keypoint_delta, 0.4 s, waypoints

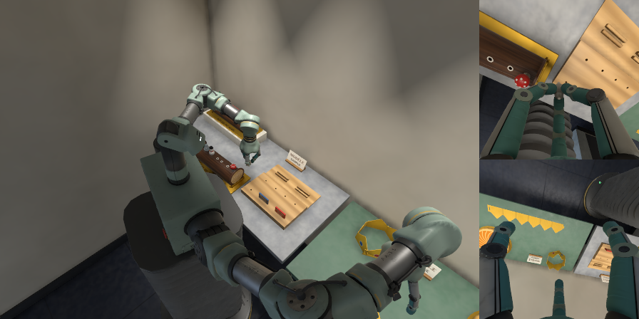R 359 725 265, 0 100 0, -45 0 89, 142, tips 0 -82 147, 71 41 147, -71 41 147. L 41 1017 937, 1 100 0, 97 -1 24, 10, tips 0 12 147, 11 -7 146, -12 -8 146. Base. Camera 1193, -1 73 68, 100 1 0

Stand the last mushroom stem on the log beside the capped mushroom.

R499500500501499500501500501 L392511543490500499509500503t500490495i491505495m511507494 B500500500
